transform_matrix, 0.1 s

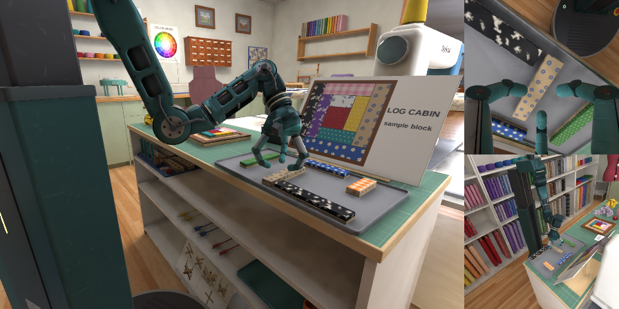R 268 -331 37, 0 0 -100, 44 90 0, 50, tips 0 -34 138, 29 17 138, -29 17 138. Base. Camera -315 -451 261, 87 39 -31, 41 -91 -1
matrix: -0.900 0.436 -0.002 0.268 0.436 0.900 0.002 -0.331 0.003 0.001 -1.000 0.037; gripper: 0.050; thumb: 0.000 -0.034 0.138; index: 0.029 0.017 0.138; middle: -0.029 0.017 0.138
base: 0.000 0.000 0.000

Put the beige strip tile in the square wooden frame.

matrix: -0.901 0.435 -0.002 0.277 0.435 0.901 0.001 -0.336 0.002 0.001 -1.000 0.024; gripper: 0.051; thumb: 0.000 -0.034 0.139; index: 0.030 0.017 0.138; middle: -0.030 0.017 0.138
